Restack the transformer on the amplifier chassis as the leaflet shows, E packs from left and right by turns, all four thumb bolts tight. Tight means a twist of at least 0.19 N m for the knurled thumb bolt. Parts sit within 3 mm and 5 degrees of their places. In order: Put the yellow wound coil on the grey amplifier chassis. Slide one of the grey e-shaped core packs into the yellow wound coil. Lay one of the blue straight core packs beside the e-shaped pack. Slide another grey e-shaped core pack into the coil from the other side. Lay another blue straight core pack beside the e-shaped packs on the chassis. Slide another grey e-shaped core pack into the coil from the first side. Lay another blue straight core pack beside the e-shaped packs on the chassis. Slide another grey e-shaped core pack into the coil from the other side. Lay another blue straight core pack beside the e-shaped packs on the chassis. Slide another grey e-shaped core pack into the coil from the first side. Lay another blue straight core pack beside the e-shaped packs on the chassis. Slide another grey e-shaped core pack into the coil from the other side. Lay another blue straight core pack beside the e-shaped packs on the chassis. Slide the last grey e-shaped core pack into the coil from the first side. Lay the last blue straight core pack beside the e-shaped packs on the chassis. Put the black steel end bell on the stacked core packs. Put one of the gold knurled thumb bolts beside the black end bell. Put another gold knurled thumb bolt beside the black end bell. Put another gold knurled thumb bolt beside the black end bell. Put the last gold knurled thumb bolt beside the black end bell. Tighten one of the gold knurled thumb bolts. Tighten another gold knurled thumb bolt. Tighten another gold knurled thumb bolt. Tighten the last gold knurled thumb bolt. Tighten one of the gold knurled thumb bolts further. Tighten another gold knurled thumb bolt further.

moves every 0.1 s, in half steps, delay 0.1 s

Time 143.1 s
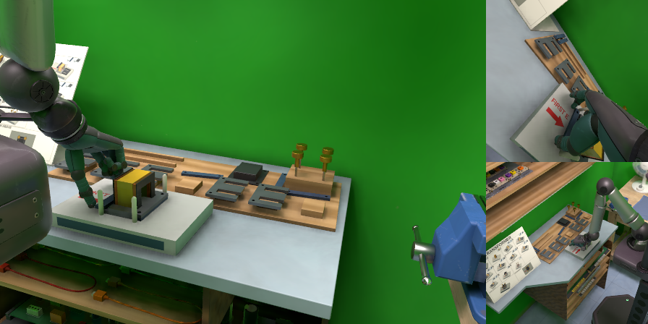C520 R440580413522597494518502598080t515514624i523620617m504599625r490540566l479539559e436441379

R513500494501500503500
R513500494
R513500494
R510498495
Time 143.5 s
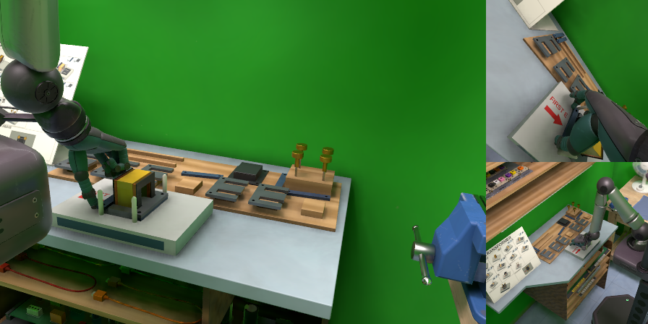C520 R442580413521598494518502598080t515514624i523620617m504599625r490540566l479539559e439441379

R508498496
hold
hold
Rt498500500
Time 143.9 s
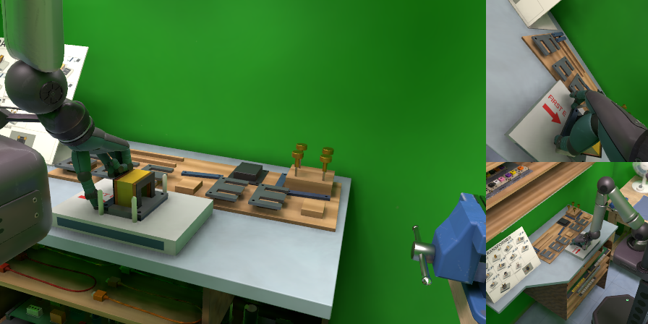C520 R443580413521598494518502598080t516514624i523620617m504599625r490540566l479539559e440441379

Rt497500500
Rt496499500
R499496497t499483500i501478508m502496500
R492478499t500471498i501486507m502508500
R489454503t501470495
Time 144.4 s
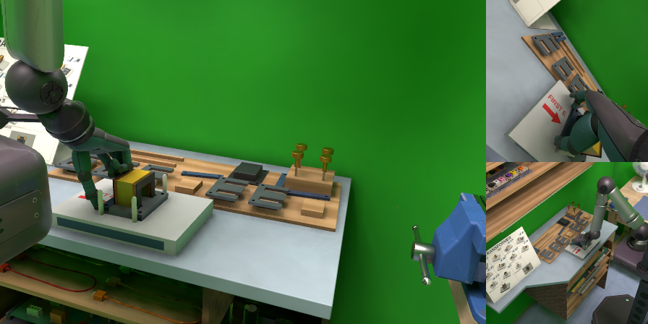C520 R443580413521598494518502598080t515512625i523616620m505598625r490540566l479539559e440441379

R506422508500500500500t501483496
R538406513500502500500t500498499
R590426522500504500500t500504502
R633460532500506500500t500504502
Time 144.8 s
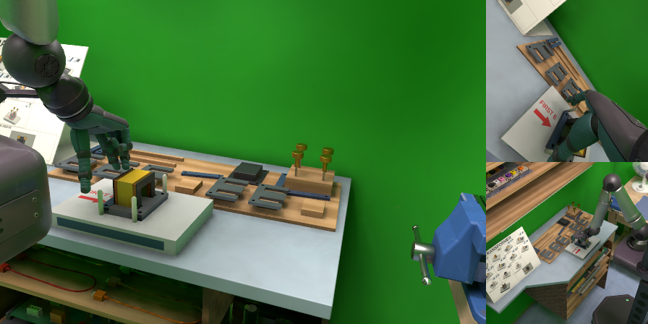C520 R444568414521597494519502598096t515484621i524605625m506606625r490540566l479539559e436431368

R660488539498508499500
R666498539499508497500
R666500539501508498500
R664500538501506498500
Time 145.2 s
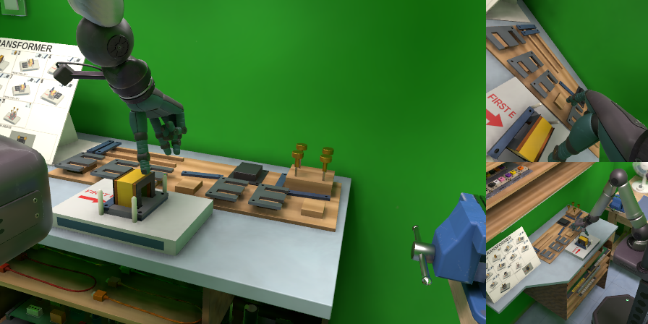C520 R469564421521597492523503597096t515488623i524605625m506606625r490540566l479539559e447430364

R664502538501506498500
R659510536501506498500
R635538531501506498500
R604564524501506498500
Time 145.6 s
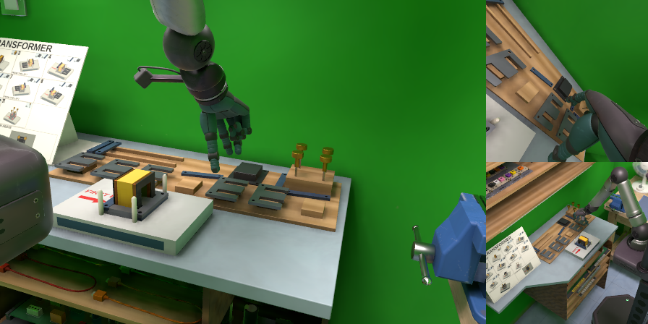C520 R499564428522597491526503596096t515488623i524605625m506606625r490540566l479539559e463436365

R561574514
R527562507
R506538500
hold
